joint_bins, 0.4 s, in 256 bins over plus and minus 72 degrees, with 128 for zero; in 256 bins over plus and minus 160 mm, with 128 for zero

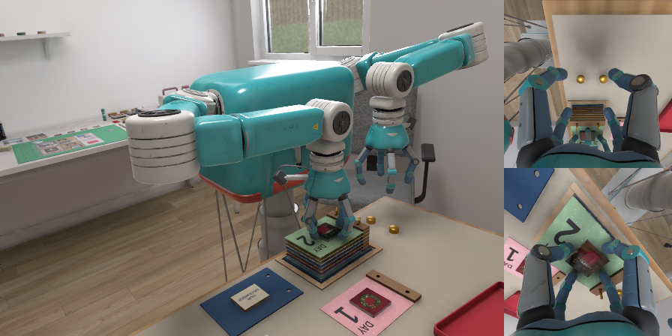R joints 84 58 -73 128 94 -86 -2, 349 -171 932, 0 0 -100, 0 100 0, 56, tips 0 -35 123, 35 0 123, 0 34 123, -35 0 123. L joints 104 32 -80 109 -77 82 142, 348 16 974, 1 0 -100, 71 71 1, 79, tips 0 46 124, 46 0 123, 0 -46 123, -47 0 124. Torso joints 401. Base. Camera 780 -653 1308, -76 55 -36, 61 79 -8

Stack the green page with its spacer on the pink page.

128 128 128 128 128 128 128 92 128 134 128 121 128 128 128 121 128 135 128 128 128 128 128 128 128 128 128 161 128 128 128 128 128 128 128 128 128 128 128 128 128 128 128 128
